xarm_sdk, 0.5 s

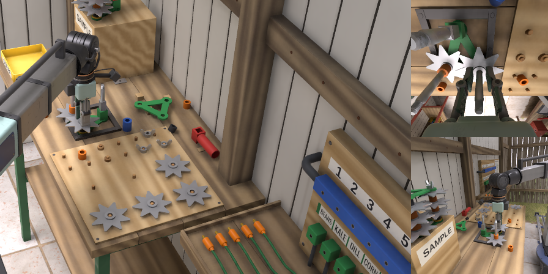R 593 -497 25, 0 1 -100, -100 -4 0, 25. Base. Camera -866 -1 1184, 67 -41 -62, -46 -88 10
arm.set_servo_cartesian([593.2, -496.9, 24.7, -179.9, 0.5, -87.7])
arm.set_gripper_position(223)
base.move(0.0, 0.0, 0.0)

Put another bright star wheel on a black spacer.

arm.set_servo_cartesian([593.0, -496.9, 18.9, -179.9, 0.5, -87.6])
arm.set_gripper_position(322)
base.move(-0.3, 0.0, 0.0)
